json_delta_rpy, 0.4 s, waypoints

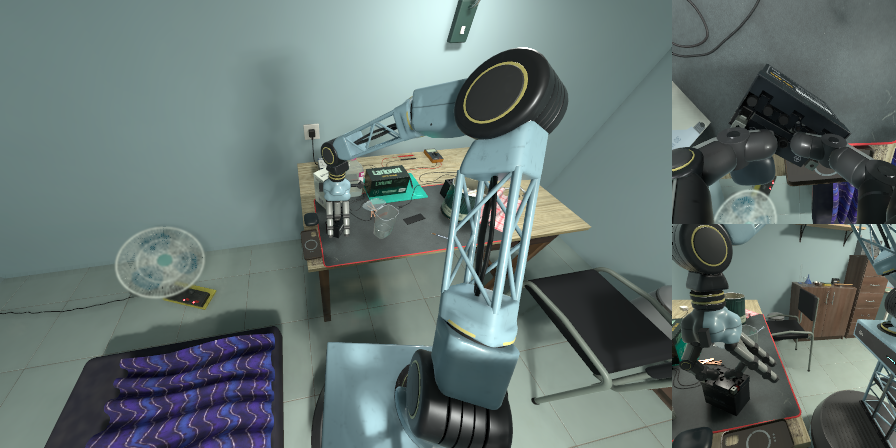R 669 227 840, -2 1 -100, -99 -11 2, 11, tips 0 -18 158, 30 125 157, 0 16 160, -30 125 157. Base. Head 2 48. Camera 19 206 1498, 67 2 -74, 3 -100 0

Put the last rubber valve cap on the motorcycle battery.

{"arm": {"position": {"x": 0.4, "y": -0.4, "z": -1.9}, "rotation": {"roll": 0.3, "pitch": 0.0, "yaw": 0.2}, "thumb": {"thumb_x": 0.0, "thumb_y": -0.2, "thumb_z": 0.1}, "index": {"index_x": 0.0, "index_y": 0.0, "index_z": 0.1}, "middle": {"middle_x": 0.0, "middle_y": 0.1, "middle_z": -0.1}, "ring": {"ring_x": 0.0, "ring_y": 0.0, "ring_z": 0.1}}, "base": {"forward": -0.1, "left": 0.0, "turn_left": 0.0}, "head": {"pan": 0.1, "tilt": 0.0}}
